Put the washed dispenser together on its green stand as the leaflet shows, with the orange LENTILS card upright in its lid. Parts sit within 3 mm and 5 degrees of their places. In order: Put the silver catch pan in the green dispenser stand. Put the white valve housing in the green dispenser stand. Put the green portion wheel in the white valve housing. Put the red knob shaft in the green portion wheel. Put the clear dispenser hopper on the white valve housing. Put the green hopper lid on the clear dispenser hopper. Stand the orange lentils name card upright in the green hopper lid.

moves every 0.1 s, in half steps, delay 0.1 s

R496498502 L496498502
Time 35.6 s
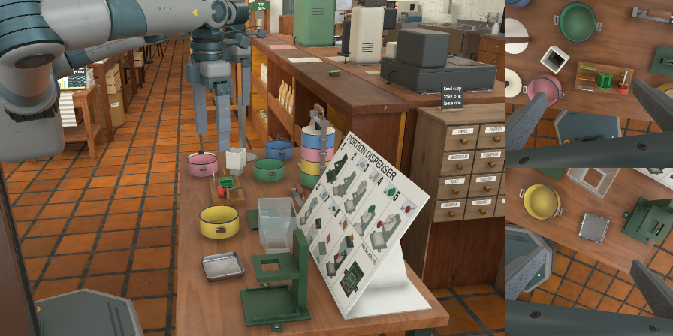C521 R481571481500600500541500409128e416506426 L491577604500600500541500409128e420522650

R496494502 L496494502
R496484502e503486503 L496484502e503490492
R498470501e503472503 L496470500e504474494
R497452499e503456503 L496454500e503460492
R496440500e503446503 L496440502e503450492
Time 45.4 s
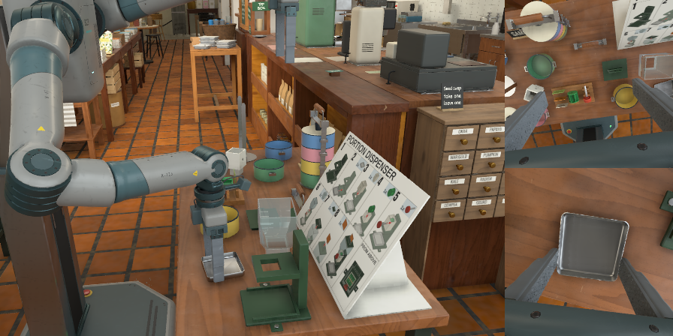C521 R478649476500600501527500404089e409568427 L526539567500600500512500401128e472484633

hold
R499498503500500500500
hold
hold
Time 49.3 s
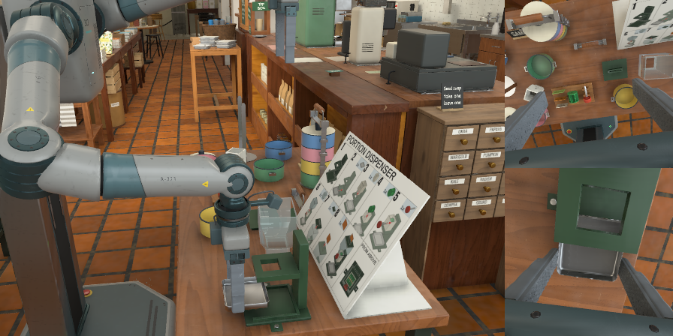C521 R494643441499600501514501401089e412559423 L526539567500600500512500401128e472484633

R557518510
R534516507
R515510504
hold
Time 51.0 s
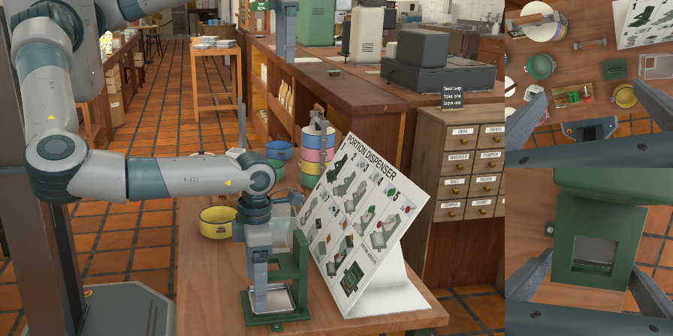C521 R502640442500600500514500401101e419563427 L526540567500600500512500401128e472484633

R434438559502490499500
R427452587501484497500
R425460607503482497494
R423466617503480497500
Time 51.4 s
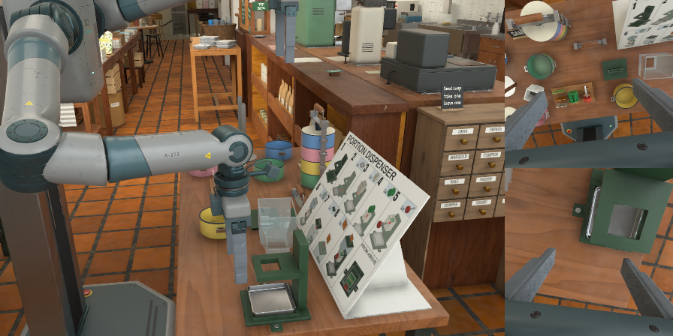C521 R491629451502600500520500402093e412554421 L526539567500600500512500401128e472484633

R426470624503478497500
R434474629503478497500
R444478636503476497497
R455482640505476496500
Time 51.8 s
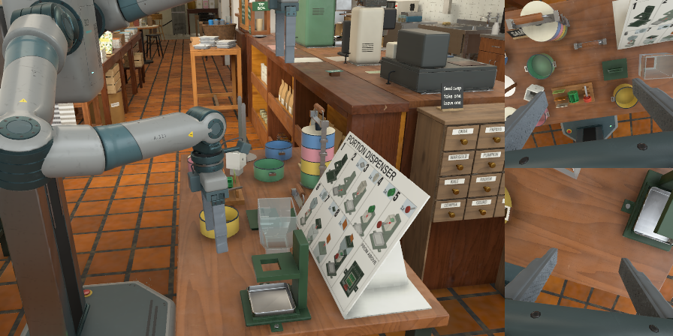C521 R480625472505600501532500405090e409553419 L526539567500600500512500401128e472484633

R462484643505478496497
R469486643505478496500
R474490645505478496497
R479492647504478494500
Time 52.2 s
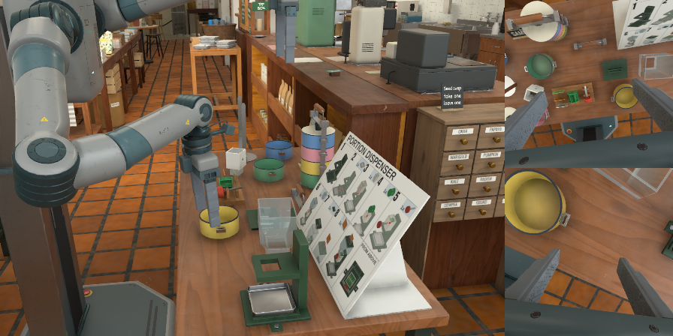C521 R474623495507600504544500410084e414564426 L526539567500600500512500401128e472484632

R484494647502478495497e576574589
R488494647503478497500e592546586
R493494647503478497500e601528587
R497496648505478496500e604516588
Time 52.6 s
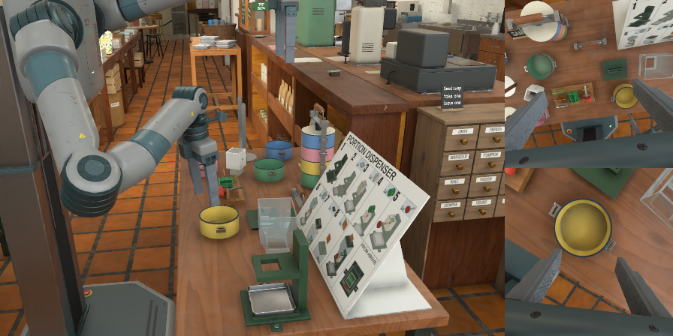C521 R472622519509599506555500416081e426576440 L526539567500600500512500401128e472484632

R499494647505478496500e606508593
R501492646505478496500e604500598
R503490647505478496497e601496606
R508490647505478496500e600484609
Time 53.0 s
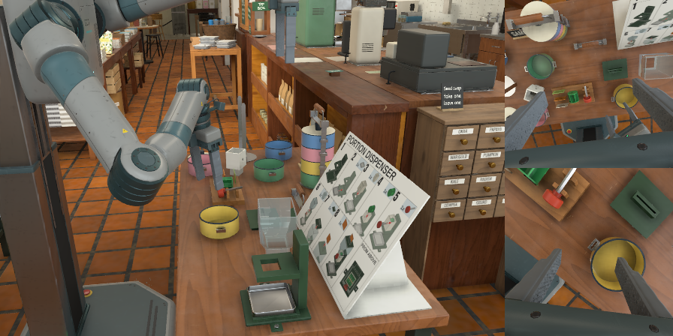C521 R472621543511599509565500424081e444578456 L526539567500600500512500401128e472484632

R512490646505478496500e589488614
R516488646505478496500e575494620
R518488645505478496500
R520486644505478496500
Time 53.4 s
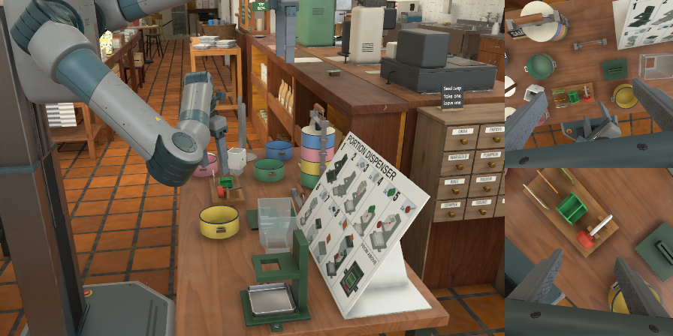C521 R474620567511599513574500433078e459577475 L526539567500600500512500401128e472484632

R524486644505478496497
R526484644505478496500
R528484643507478497500
R530482642507478497500
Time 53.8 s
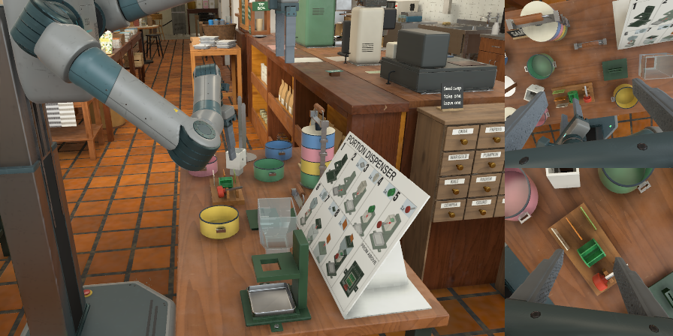C521 R479618591511598516582500443075e467577497 L526539567500600500512500401128e472484632

R530482642507480495500
R530482644507480495500
R527492637505480496500
R525508622505482496500
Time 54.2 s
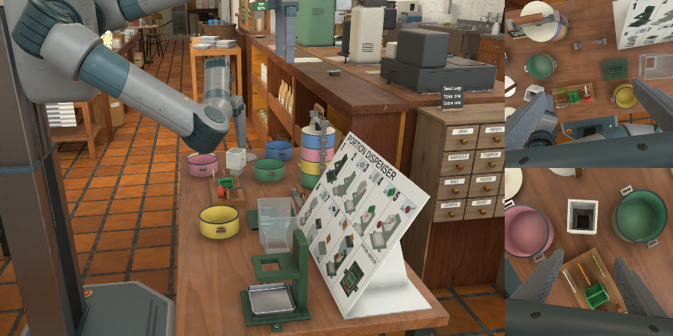C521 R484616615511597521588500453075e472573517 L526539567500600500512500401128e472484632

R519522594505486496500
R512534558
R505532526504496498500
hold
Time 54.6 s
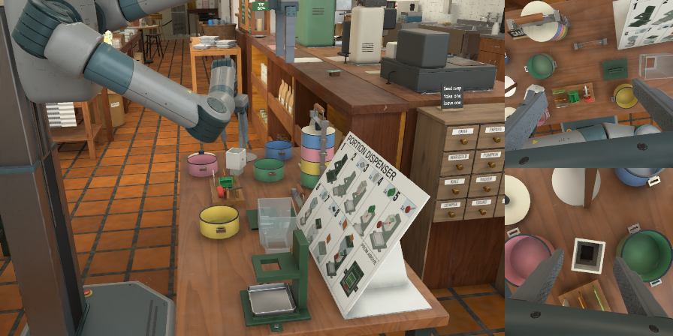C521 R487620630510597523592500460075e472571531 L526539568500600500512500401128e472484632

hold
hold
hold
hold
hold
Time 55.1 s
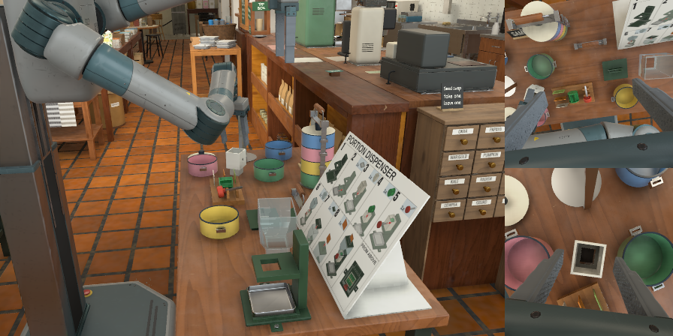C521 R488622630510597524592500460075e471573532 L526539568500600500512500401128e472484632

hold
R497500499
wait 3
R499512498
R499528498
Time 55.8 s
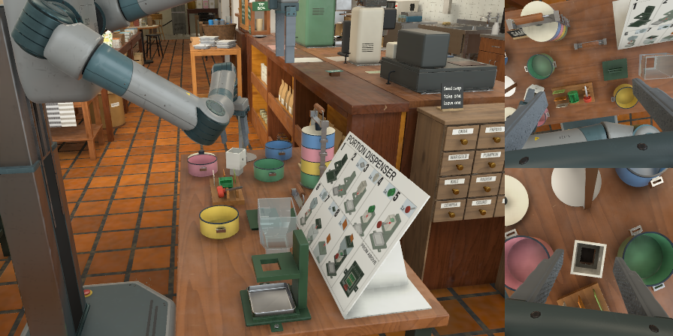C521 R487622630510597524592500460075e471573531 L526539567500600500512500401128e472484632

R499548498
R497558499
R497558499
R498548501
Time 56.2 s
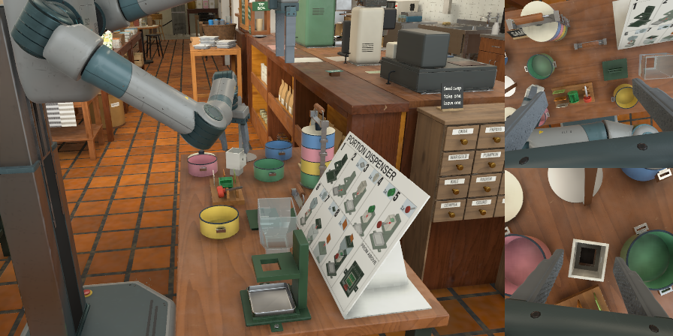C521 R488630630510597524592500460075e469576531 L526539567500600500512500401128e472484632

R498532501
hold
hold
R497498499499500498460
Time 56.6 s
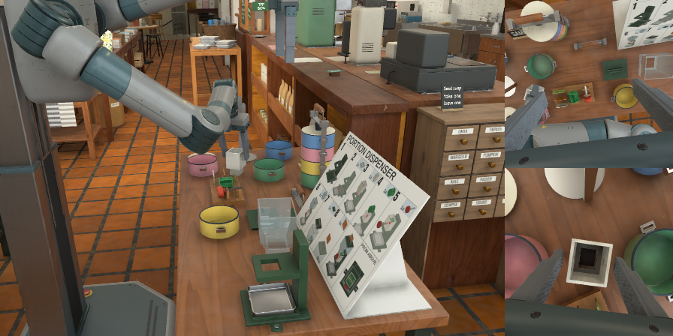C521 R488635630510597524592500460075e467578531 L526539567500600500512500401128e472484632

R497498499499500498460
R497498499500500500460
R500498500500500500490
R500498500500500500490
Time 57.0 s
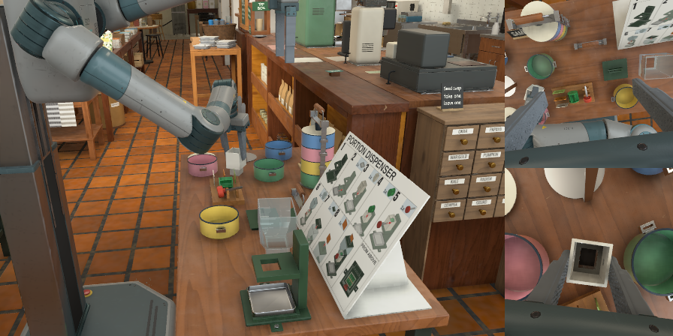C521 R487635630510597524592500460053e467578531 L526539567500600500512500401128e472484632

R500498500500500500490
hold
R497498499
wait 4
R498484501
R498466501500502500500e514482502
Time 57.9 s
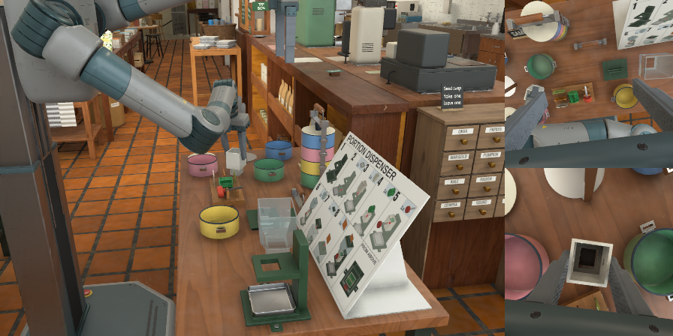C521 R488635630510597524592500460053e467578531 L526539567500600500512500401128e472484632

R498436501500510500500
R499414498500518500500
R499398494500528500500
R502394484500536500500
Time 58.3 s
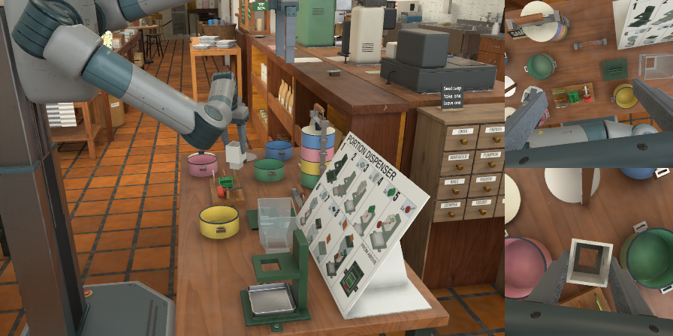C521 R488627630511597523590500456053e469575531 L526539568500600500512500401128e472484632

R505406461500544500500
R509422435500548500500
R513438411500548500500e520480445
R513450396498548501500e535456421
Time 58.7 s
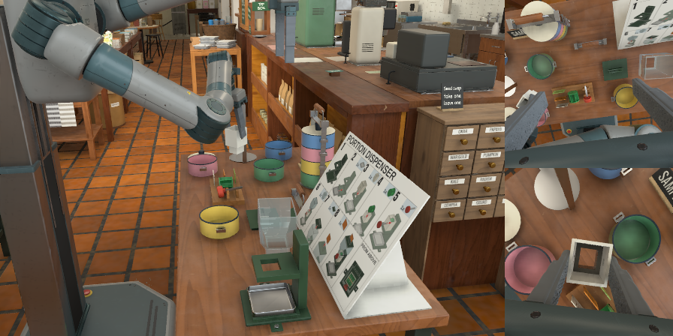C521 R489611625517596521577500437053e472572530 L526539568500600500512500401128e472484632

R517460385498548501500e547430403
R516466377498550501500e543426394
R515472371498550501500e533426387
R514474367498550501500e525426384
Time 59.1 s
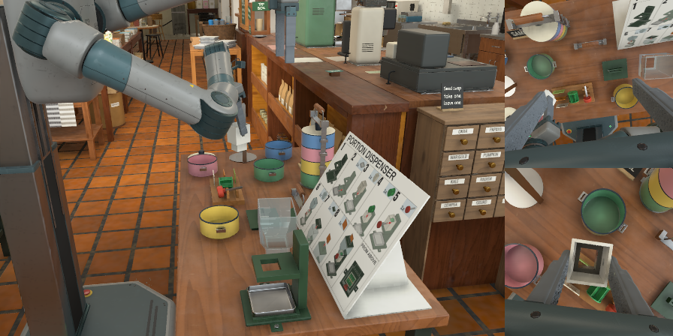C521 R492604607522596515557500418053e478563516 L526540567500600500512500401128e472484632

R515478365499548503500e514434382
R516480362499548503500e501448384
R516480362499548503500e495446384
R516480362500550500500e486452384
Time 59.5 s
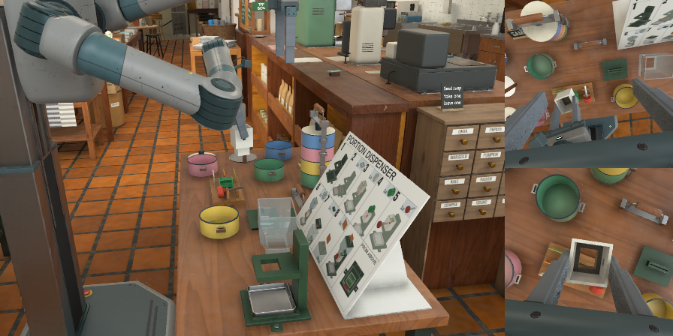C521 R494600585525596508532500405053e481553496 L526539567500600500512500401128e472484632

R516480362500550500500
R516480362498550501500e470472391
R514480363498548501500e468456392
R514480363498548501500e463454396
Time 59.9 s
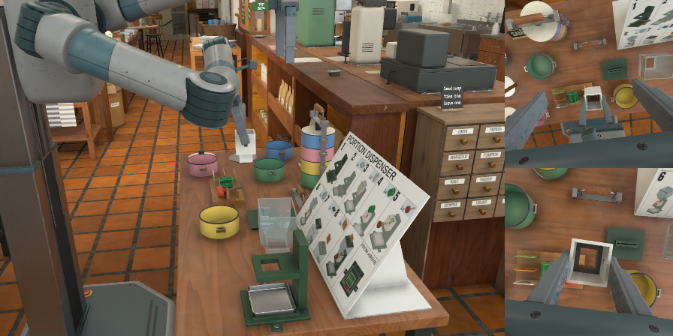C521 R498597561526597502503501400053e478546477 L526539567500600500512500401128e472484632

R514482363498550501500e457458397
R512486364500550500500
R512488364500550500500
R512490364500548500500
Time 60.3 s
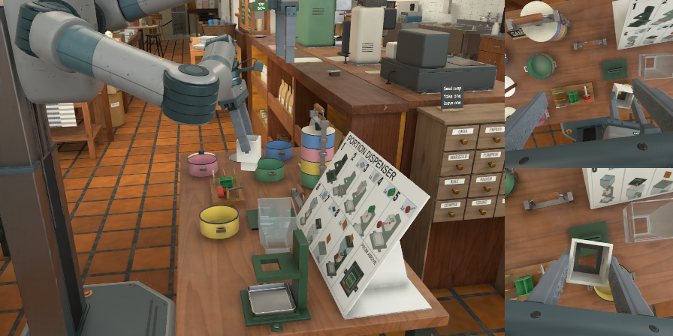C521 R500595538525597494475500403053e471539459 L526539567500600500512500401128e472484632

R514492363498548501500
R513494365497550499500
R513496365497550499500e437476427
R513498365499550498500
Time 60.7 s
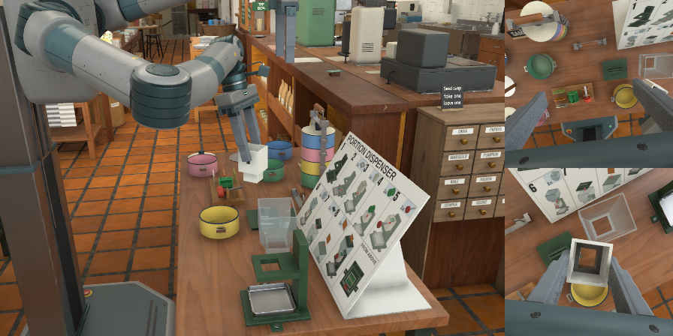C521 R503594515522597487449500414053e460537445 L526539567500600500512500401128e472484633

R512500364500548500500
R512504364500548500500
R512506364500548500500
R510508364497550499500
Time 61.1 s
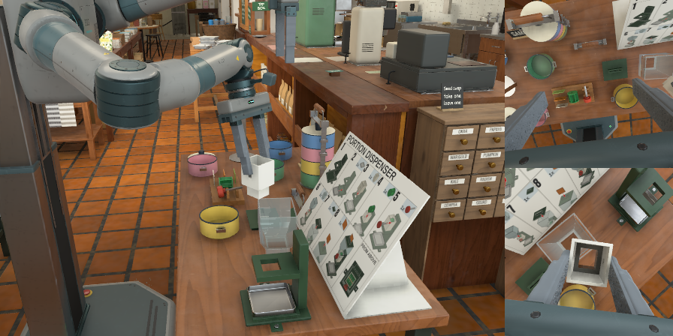C521 R506594493518597482427500432053e448533433 L526539567500600500512500401128e472484633

R512508364497550499500
R511510366497548499500
R511512366499548498500e459482472
R511514366499548498500
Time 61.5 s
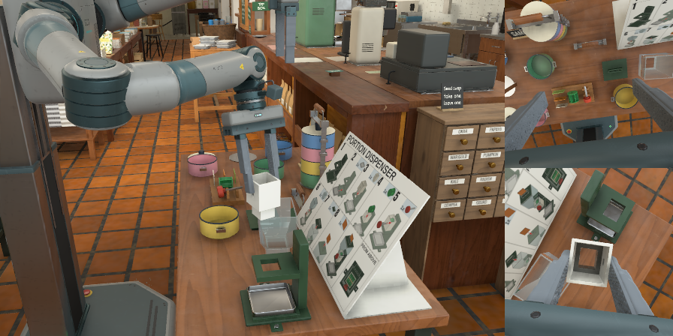C521 R508596470511597477411500455053e439531426 L526539567500600500512500401128e472484633

R511522375499546498500
R508534389499540498500
R505540426497528499500
R501540458
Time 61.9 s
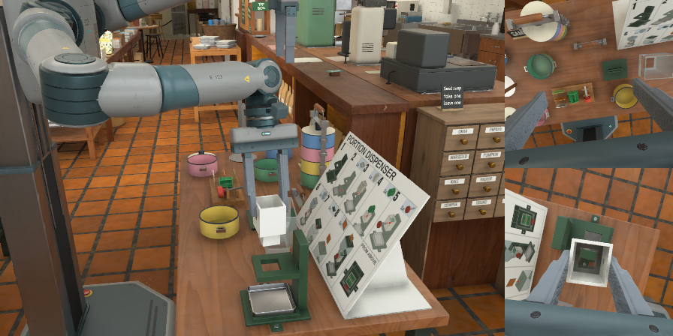C521 R510601449505597475402500480053e433529422 L526539567500600500512500401128e472484633

R500526485
hold
hold
hold
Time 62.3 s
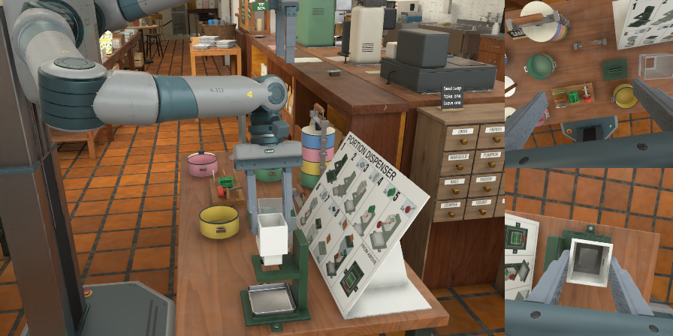C521 R511606443504596474401500486053e433530422 L526540567500600500512500401128e472484633

hold
hold
hold
R497496503
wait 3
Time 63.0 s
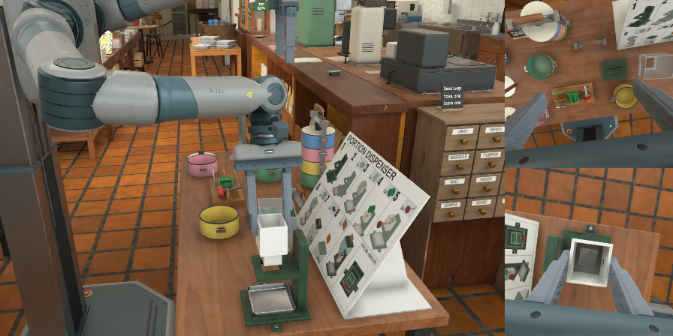C521 R511606443504596474401500486053e433530422 L526539567500600500512500401128e472484633

R496502502502502499500
R496510502
R496516502
R496520502
R496526502
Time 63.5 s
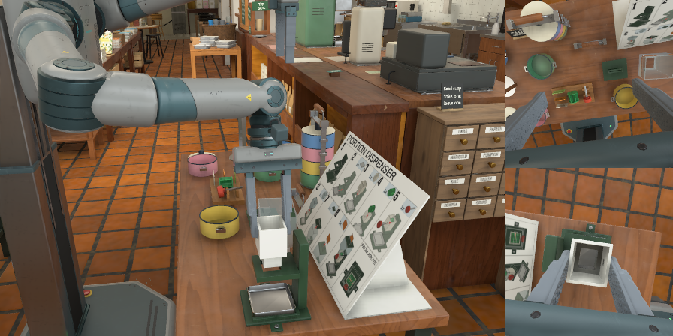C521 R511608443504597475401500487053e432531422 L526539567500600500512500401128e472484633

R496532502
R499536503
R499530503
R497518503
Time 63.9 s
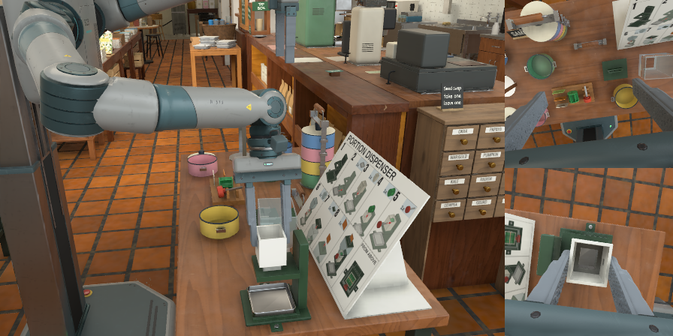C521 R510613443504597475401500487053e433533423 L526539567500600500512500401128e472484633

hold
hold
hold
R499498503501500502513
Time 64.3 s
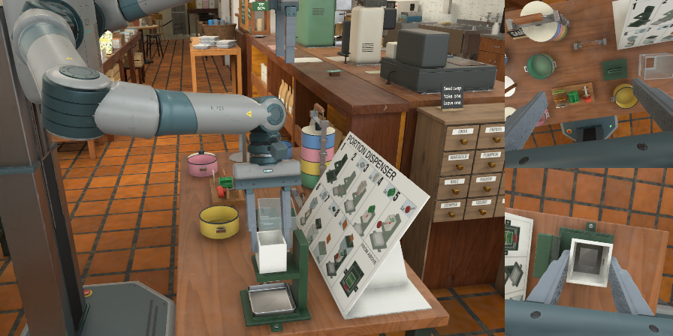C521 R510616443504597475401501487053e433534423 L526539567500600500512500401128e472484633

hold
R498498501
hold
R496494502
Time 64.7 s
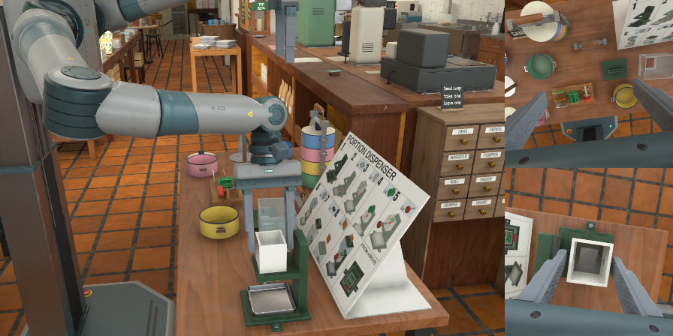C521 R511616443503597475401500487066e433534423 L526539567500600500512500401128e472484633

R496482502
R496466502
R497444503
R496428511501496497494
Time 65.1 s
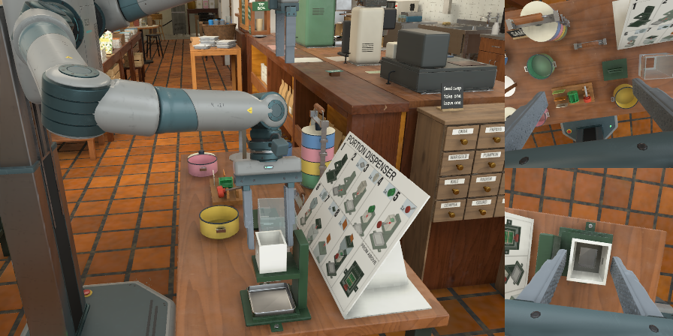C521 R510613443503597475401500487066e433533423 L526539567500600500512500401128e472484633

R494436536503488497500
R488454562506478493491
R483478595508468492500
R479492616509462492496
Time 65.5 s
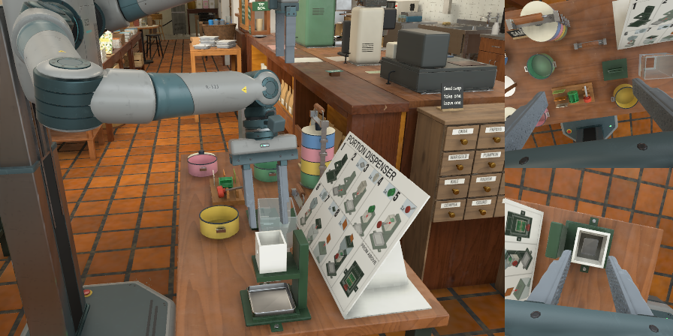C521 R510604449508597477402503479053e431530422 L526539567500600500512500401128e472484633

R476504630511458491500
R474510636513456490494
R474516636514454492500
R474522634515454494493
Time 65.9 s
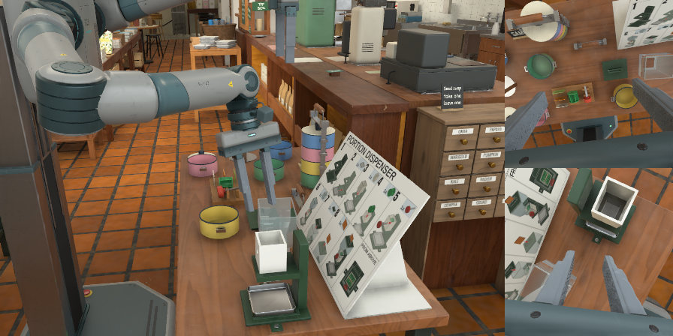C521 R506605470518597486410510457043e432532422 L526539567500600500512500401128e472484633

R474524634515454494500e523524518
R472528635516456493492
R472528635517456495500
R470530636517454495500
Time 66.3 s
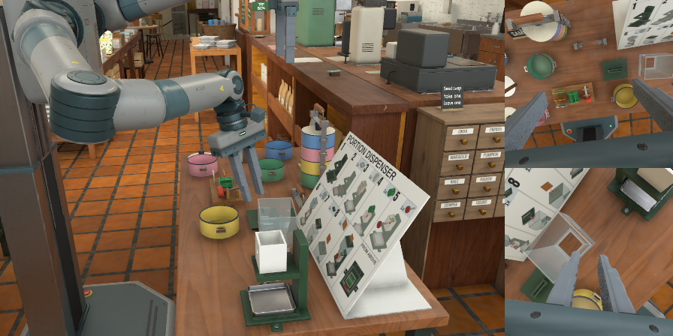C521 R502609492523597499425518436028e435536425 L526539567500600500512500401128e472484633

R471530633515454495500
R469530634515454495497
R470526636516456497500e540542541
R468524636517456499500e542542545
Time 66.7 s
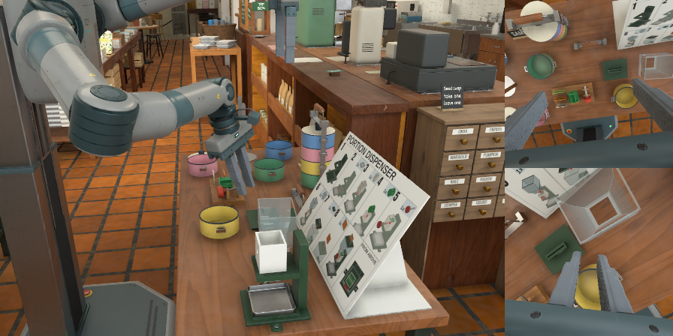C521 R498615514524596514444526421025e440543430 L526539567500600500512500401128e472484633

R468524636517456499500e544542551
R465522635517454499495e544542555
R465520635518454501500
R465518635516454502497
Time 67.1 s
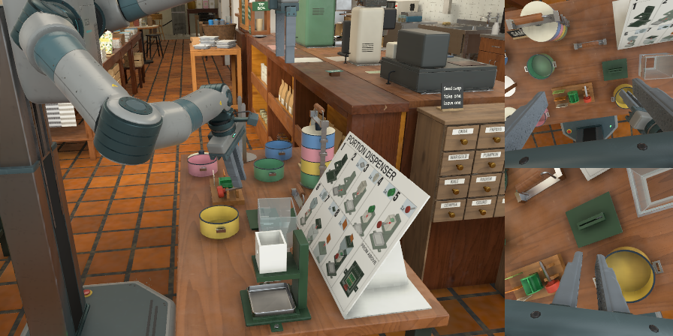C521 R493619537519594529466534412020e447550438 L526539567500600500512500401128e472484633

R464516636517454504500
R464514636517456504500
R463514634517456504500
R464516632517456504500e548534584
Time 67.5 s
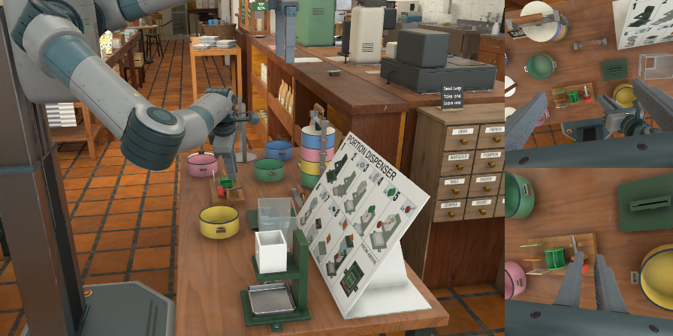C521 R487622559507591541489542410017e455557449 L526539567500600500512500401128e472484633

R466528622514458502500
R470540605512464503500
R477546571510476502500
R486542539
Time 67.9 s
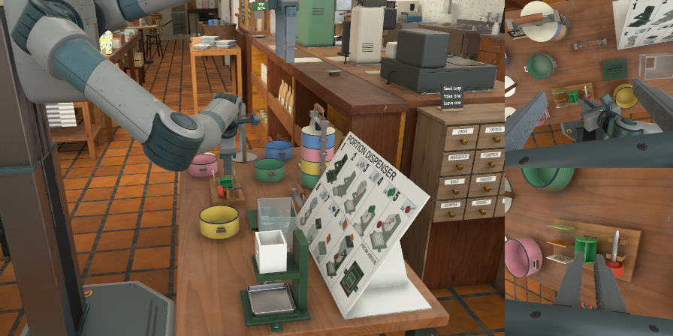C521 R482627578495587548509549413017e462563463 L526539567500600500512500401128e472484632

R494528516
hold
hold
hold
